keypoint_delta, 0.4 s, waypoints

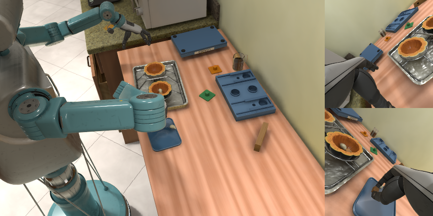R -97 923 811, 1 100 -1, 97 -1 22, 3, tips 15 35 124, 16 61 125, 7 44 64. L -205 868 1263, 0 100 0, -98 0 -18, 96, tips 15 17 120, 21 -107 124, 4 -111 123. Base. Camera 969, -6 72 69, 100 9 0

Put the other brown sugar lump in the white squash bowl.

R499446542504499500495499502t501509497i501490497m500500499 L500500500t501500500i500497497m500500500 B500500500
